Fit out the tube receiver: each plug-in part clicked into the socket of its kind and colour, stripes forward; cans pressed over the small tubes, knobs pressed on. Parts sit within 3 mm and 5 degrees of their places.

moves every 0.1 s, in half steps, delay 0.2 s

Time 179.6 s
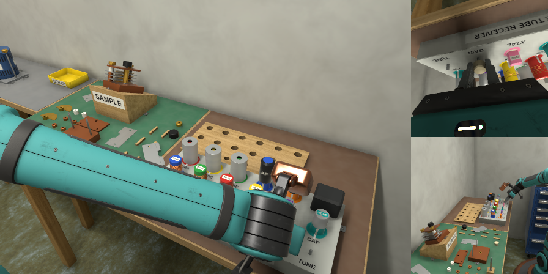C536 R539636349529581551412501548026

R497472500
R497482500
hold
hold
hold
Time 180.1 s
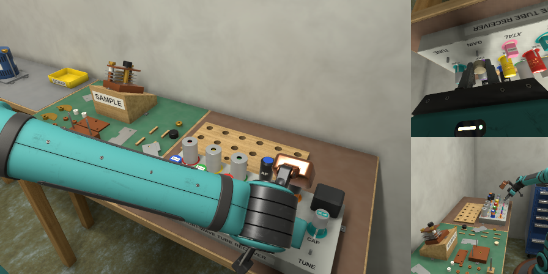C536 R539631349529581551412501548026

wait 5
R499504499490500507500
R499508499477500514500
R499514499469500519500
R497514497464500521500
R497516497467500518500
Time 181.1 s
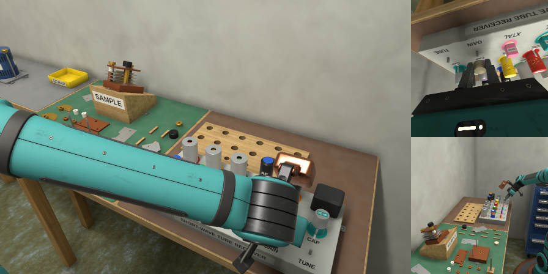C536 R539632349525585546412500548026

R497516497474500514500
R497510497483500508500
R496504499
hold
hold
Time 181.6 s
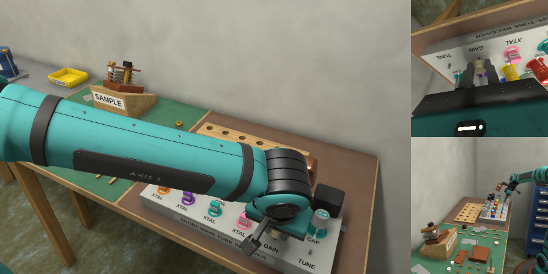C536 R539636348515595528412500548026

hold
R497500500
R497504500
R497508500
R499508501
R499508501
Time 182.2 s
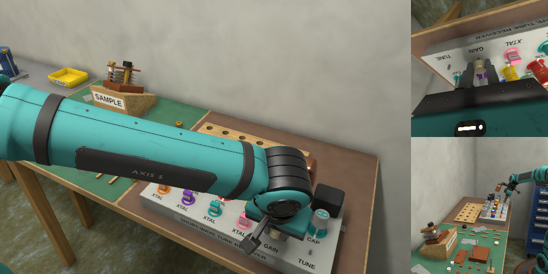C536 R539637348515595528412500548026

R497506500
R497504500
hold
hold
hold
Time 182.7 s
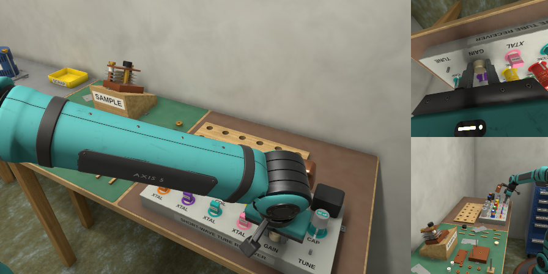C536 R539638348515595528412500548026

R497498500500500500514
hold
hold
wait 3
R499494499490500504500
R499492499481500510500
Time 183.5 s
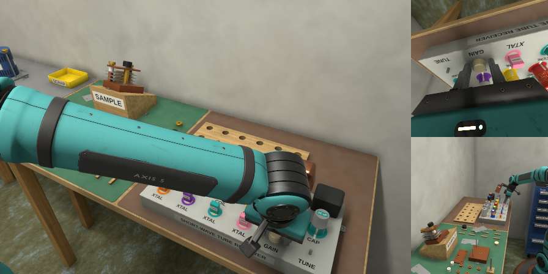C536 R539639348515595528412500548040

R499492499481500510500
R499494499487500507500
hold
hold
hold
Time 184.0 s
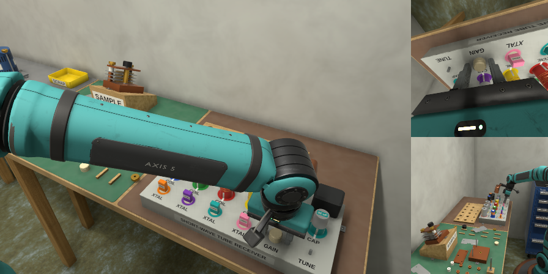C536 R539638348510598518412500548040

R497498500500500500460
hold
hold
hold
hold
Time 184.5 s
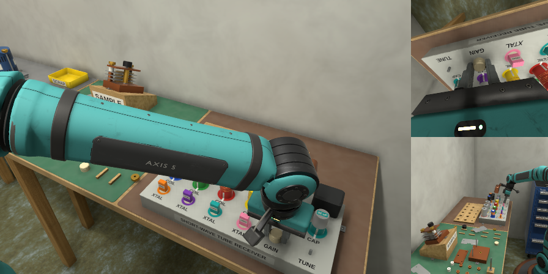C536 R539638348510598518412500548026

hold
R497506500
R497514500
R497524500
R497530500
R497532500
R497528500
R497512500
R497496500
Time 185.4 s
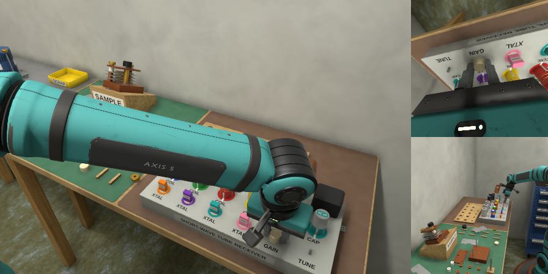C536 R539638348511598519412500548026

R497494500
R497492500
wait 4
R497490500
R497488500
hold
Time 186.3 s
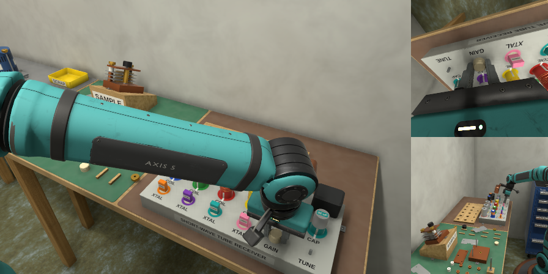C536 R539638348510598518412500548026

hold
R499488499500500500516
hold
hold
hold
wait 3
